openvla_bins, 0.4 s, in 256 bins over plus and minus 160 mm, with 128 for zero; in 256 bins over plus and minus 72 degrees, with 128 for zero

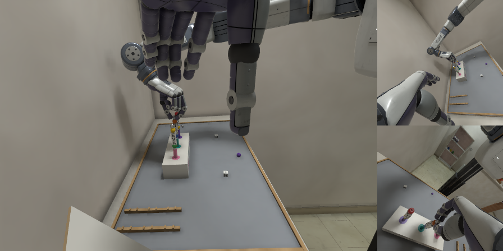R -51 -34 648, 7 92 38, 99 -1 -15, 11, tips 15 34 124, 23 59 125, 6 60 125, -10 40 66, -21 39 59. L 18 -37 199, -4 80 59, 41 56 -72, 96, tips 15 12 123, 21 -106 124, 4 -106 125, -13 -107 122, -28 -104 102. Base. Camera 408, -7 -92 -39

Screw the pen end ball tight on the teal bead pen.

128 128 128 129 143 135 0 128 129 128 128 127 128 128 125 128 128 128 128 128 128 128 128 128 128 128 128 128 255 128 128 128 128 128 128 128 128 128 128 128 128 128 128 128 128 128 128
